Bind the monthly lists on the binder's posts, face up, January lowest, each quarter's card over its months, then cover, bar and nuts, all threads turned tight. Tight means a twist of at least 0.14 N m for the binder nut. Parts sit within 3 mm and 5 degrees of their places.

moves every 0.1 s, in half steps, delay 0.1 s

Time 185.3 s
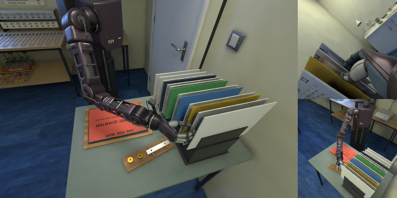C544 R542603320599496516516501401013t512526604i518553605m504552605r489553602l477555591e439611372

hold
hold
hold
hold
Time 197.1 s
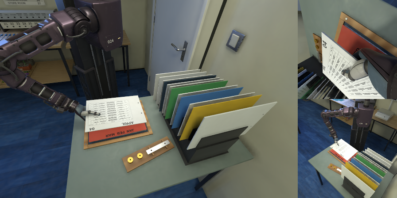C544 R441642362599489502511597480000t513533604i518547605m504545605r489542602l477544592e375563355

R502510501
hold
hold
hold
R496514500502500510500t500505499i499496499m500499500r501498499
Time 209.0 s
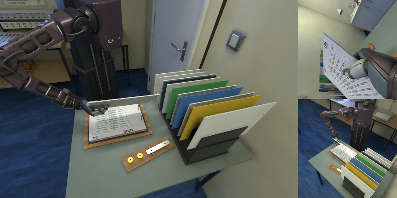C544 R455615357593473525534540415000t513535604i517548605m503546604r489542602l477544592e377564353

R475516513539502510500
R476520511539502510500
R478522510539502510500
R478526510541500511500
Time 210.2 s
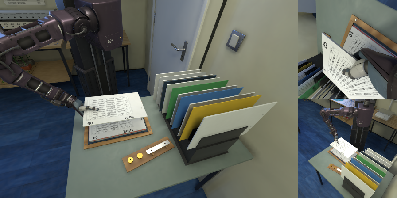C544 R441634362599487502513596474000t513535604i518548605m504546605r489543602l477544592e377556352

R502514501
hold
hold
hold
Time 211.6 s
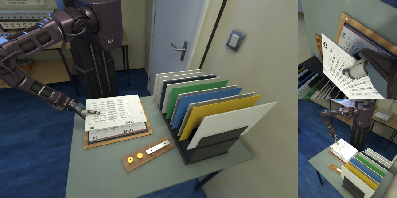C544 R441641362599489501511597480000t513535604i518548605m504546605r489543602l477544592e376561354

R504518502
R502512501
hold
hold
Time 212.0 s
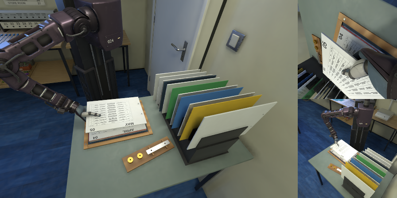C544 R441644362599489501511597480000t513535604i518548605m504546605r489543602l477544592e376565355

hold
R494512499500502509500t500506498i500495499m500498500r500499500
R484522497502502520500t500501500i500499500m500499500r500499500
R472520494505502528500t500498500i500502500m500502500r500502500l500502500
R461512490508502532500t500496500i500504500m500505500r500505500l500505500
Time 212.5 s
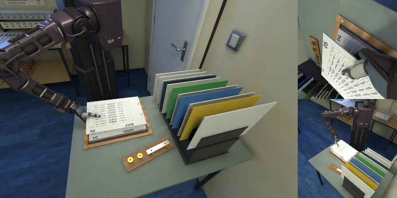C544 R440646362600495500505598480001t513534605i518548606m504546605r489543602l477544592e376565355

R455506487504502530500t500494499i500506499m500506499r500508499l500511500
R451504487501500529500i500504500m500505500r501508499l500509500
R447506486498500525500t500496500r501507499
R445504485496500520500i499500500m500501500r501502500
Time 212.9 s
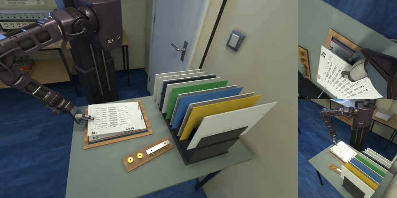C544 R431649359599516499484597483012t513528604i518554605m504553605r489551602l477553592e377557352

R448496484493500510500
R454484486492498503500i499498500r500498500
R469462491484492497500i500498500m500498500
R487440494477488492500
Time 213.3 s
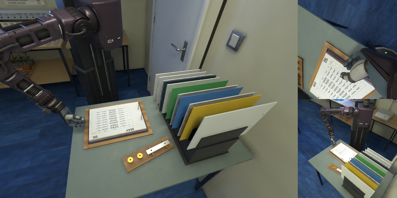C544 R420649356597525499476595480015t513526605i517554605m504554605r490553602l477554592e378551351

R506428501472484490500
R529428504469482486500
R556440507465482485500
R582456507465482485500
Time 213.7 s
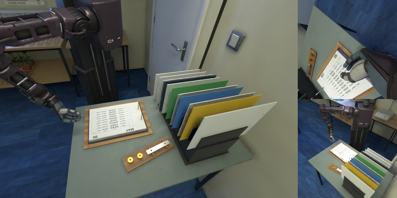C544 R420636356598519505485590460013t513526605i517552605m504552605r490553602l477554592e380543350

R602470512465480485500
R613476512467480486500
R617478512467480486500
R616478513467482486500
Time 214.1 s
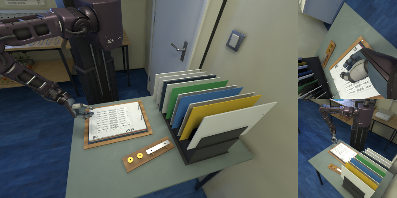C544 R439628358598511515500579438013t513526605i517552605m504552605r490553602l477554592e380545350

R616478513465482485500
R613480516464484487500
R604484526464488487500
R595488537464492487500e516596513
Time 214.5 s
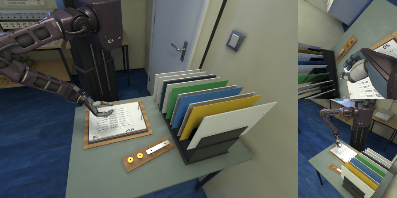C544 R463623360597506525516561422013t513526605i517552605m504552605r490553602l477554592e378558351

R585494550464500487500
R578498562463506486500
R573502569463508486500
R573504569463508486500
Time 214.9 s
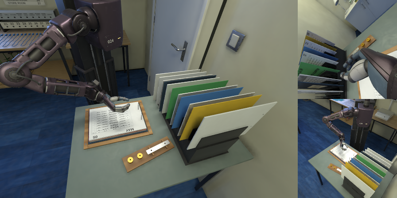C544 R481622370597503525522537410013t513526605i517552605m504552605r490553602l477554592e383580356

R579506560466508487500
R588508553470508489500
R600512546472508488500
R601514539476506490500e592570549
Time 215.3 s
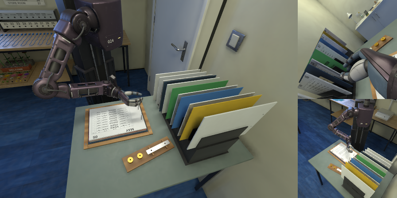C544 R497623382598499519519512403013t513526605i517552605m504552605r490553602l477554592e394603367

R566510524486504496500
R526504509
R502500501500500500500
hold
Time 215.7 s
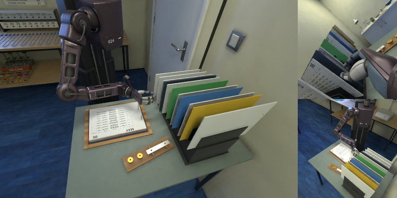C544 R511625387599497516516501401013t513526605i517552605m504552605r490553602l477554592e407613374

R501500503
hold
R513500506
R535500511
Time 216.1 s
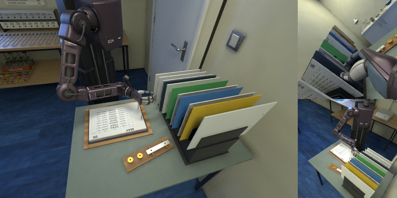C544 R511624387599496516516501401013t513526605i517552605m504552605r490553602l477554592e407613374

R552500516
R557500520
R545500517
hold
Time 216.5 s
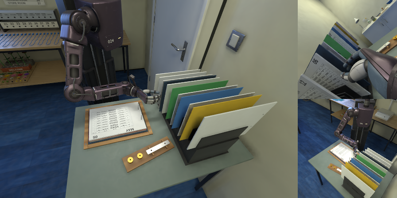C544 R519625389599496516516501401013t513526605i517552605m504552605r490553602l477554592e415616378

R506500502
hold
hold
hold
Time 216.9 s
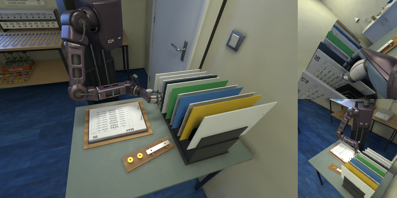C544 R522625390599496516516501401013t513526605i517552605m504552605r490553602l477554592e417617379

hold
hold
R499502502
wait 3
R504500502t500505500i500495500m500495500r500496500l500494500
hold
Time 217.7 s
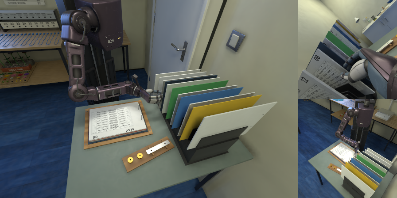C544 R522625390599496516516501401013t513526605i517552605m504552605r490553602l477554592e417617379

R504498502t500505500i500494500m500495500r500496500l500494500
R503498503t500505500i500494500m500495500r500495500l500494500
Rt500505500i500494500m500495500
R499500502t500503499i500497499m500499499r500493500l500495499
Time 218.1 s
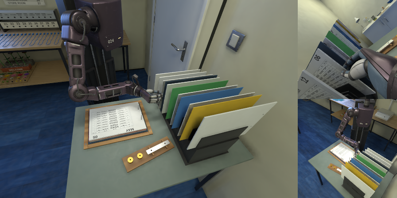C544 R522625390599496516516501401002t513531605i517546606m504546606r490548602l477547592e417617379

Rt501512495i500495497m500498498
R494500499t502519491i499491495m500496497r500497499
R470500494t503522490i499491495r501496498
R444500484t503522491i499490496m500495498r501495498l500498500
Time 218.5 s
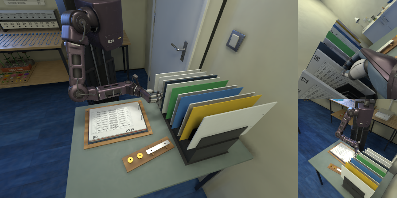C544 R522625390599496516516501401000t513532604i518544605m503545605r489545603l477542591e417617379

R430500481t503520491i499489495r501495498
R430500481
R430500481m501494497e443468471
R435500483
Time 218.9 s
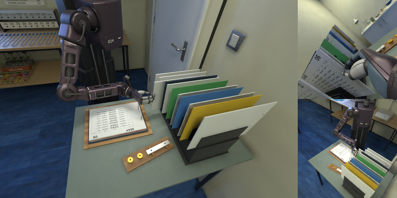C544 R509625386599496516516501401000t513534604i516545605m503545605r489545603l477541591e406613375

R458500491
hold
hold
R504500502
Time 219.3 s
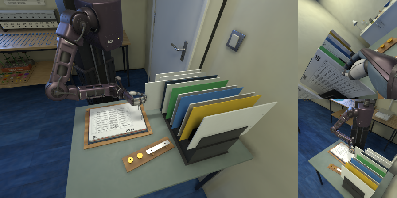C544 R500625384599496516516501401000t512533604i516545605m504545605r489545603l477541591e399608371

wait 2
R500500500t502515494i501492497m500496498r500496498
Rt500505498i501497499m500499499r500499499
R497500501t500499500i500501500m500501500r500501500l500501500
R501500503498498499500t500497500i499503500m500503500r500503500l500503500
R519500506495490491500t500496500i499505500m500505500r500505500l499505500
